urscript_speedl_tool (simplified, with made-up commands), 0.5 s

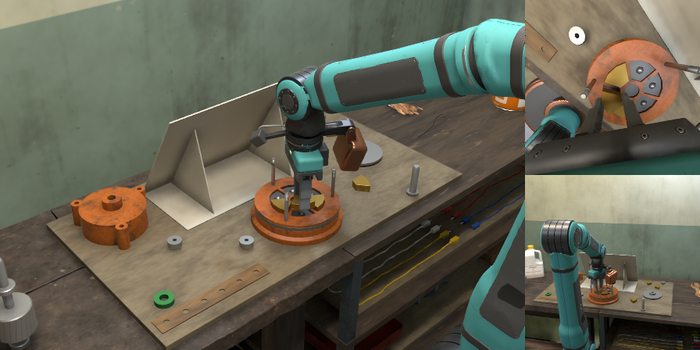R 79 753 1091, 1 100 0, -19 0 98, 32. Camera 841, 0 54 84, 100 0 0

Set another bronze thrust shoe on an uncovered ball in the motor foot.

speedl(in_tool([-0.001, -0.002, 0.025, 0.00, 0.00, 0.00]), a=5)
rq_move(254)
